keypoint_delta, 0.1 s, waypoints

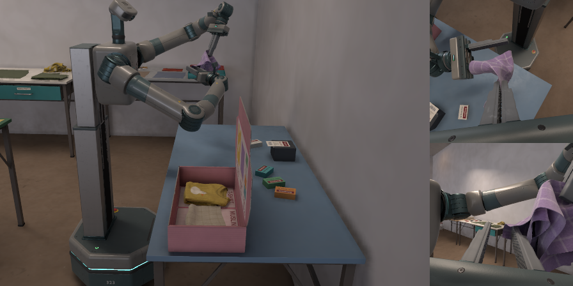R -117 340 2118, -62 -17 77, 77 9 64, 43. L -22 265 2174, -32 90 -29, -65 1 76, 3. Base. Camera 752, 1 34 94, 100 -3 0

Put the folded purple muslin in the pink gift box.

R486492490521483519519515510 L500500500503499498497500504 B500501500
